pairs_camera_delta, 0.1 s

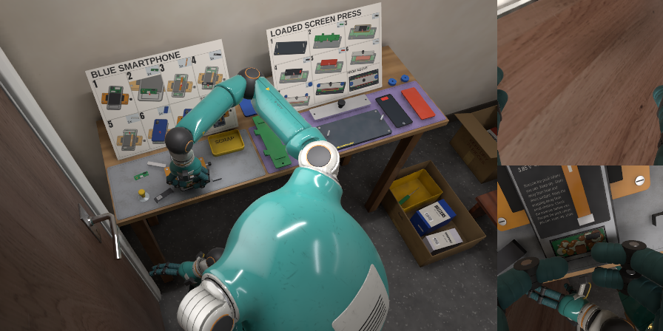R -180 61 1233, 0 53 85, 99 -11 7, 18, tips 0 -18 130, 12 17 130, -12 17 131. L -254 390 1304, -70 47 53, 67 70 26, 126, tips 0 75 145, 12 -74 147, -12 -74 147. Base. Camera 1903, 1 -54 -84

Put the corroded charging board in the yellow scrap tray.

R: position x=+0 y=+4 z=+7 grip=-1 thumb thumb_x=+0 thumb_y=+0 thumb_z=+0 index index_x=+0 index_y=+0 index_z=+0 middle middle_x=+0 middle_y=+0 middle_z=+0 | base forward=+0 left=+0 turn_left=+0.0
